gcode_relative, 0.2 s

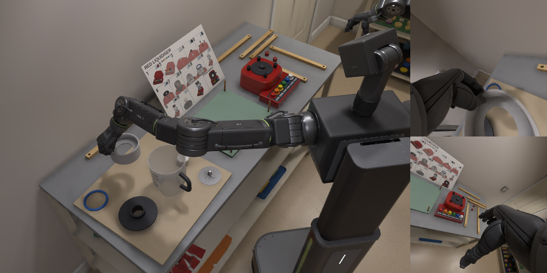R 449 -153 1286, 0 0 -100, 94 35 0, 81, tips 13 -10 103, 18 89 104, 3 90 105, -11 90 102, -24 88 86. L 216 795 1058, 0 0 -100, 39 -92 0, 0, tips 13 -33 104, 20 -45 105, 6 -45 105, -8 -35 48, -18 -34 44. Base. Camera -658 556 2051, 67 -8 -74, -13 -99 -1

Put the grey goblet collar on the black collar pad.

T2 G91 G1 X23.1 Y-31.5 Z20.7 A0.1 B0.3 C-4.9 S0.6
T2 M100 (ring) -0.4 -0.9 -1.1
T2 M100 (little) -0.2 -0.9 -1.0
